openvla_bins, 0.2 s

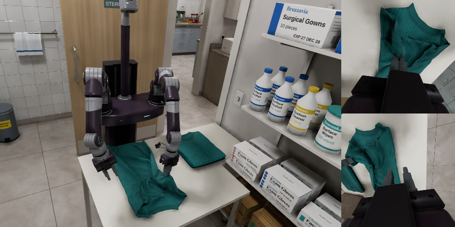R -280 293 1119, 21 81 55, -85 43 -30, 28. L -22 323 1264, -17 91 38, -73 14 -67, 4. Base. Camera 1815, 10 -87 -48

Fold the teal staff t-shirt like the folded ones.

128 128 128 128 128 128 77 145 119 139 127 142 131 4 128 128 128
